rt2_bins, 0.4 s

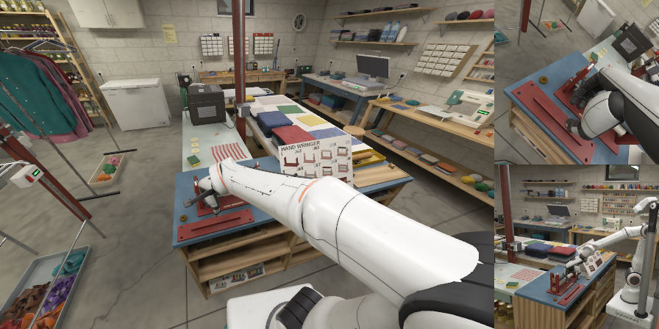R 461 212 122, -2 0 -100, 93 38 -2, 35, tips 21 38 176, 33 94 178, 9 94 178, -14 57 94, -30 55 84. Base. Camera 25 143 676, 78 -13 -62, -16 -99 0

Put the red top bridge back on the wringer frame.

0 127 128 98 128 125 89 190 128 128 128 128 128 128 128 128 128 128 128 128 128 128 128 128 128 128
